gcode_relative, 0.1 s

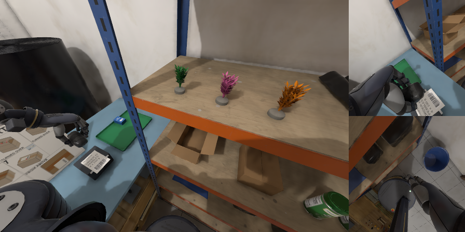R 90 -381 811, 3 88 -47, 6 -47 -88, 30, tips 56 104 74, 27 144 97, 4 153 102, -18 145 97, -40 122 85. L 295 476 1016, -4 -16 -99, -96 27 0, 37, tips 14 -7 124, 21 -58 126, 4 -59 125, -13 -58 122, -28 -57 109. Base. Head 17 43. Camera 129 25 1404, 70 22 -68, 30 -96 0

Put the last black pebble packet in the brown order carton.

T1 G91 G1 X0.0 Y0.0 Z0.0 A0.0 B0.0 C0.0 S29.3
T2 G91 G1 X-8.4 Y0.8 Z0.1 A-0.1 B-0.1 C-1.2 S21.8
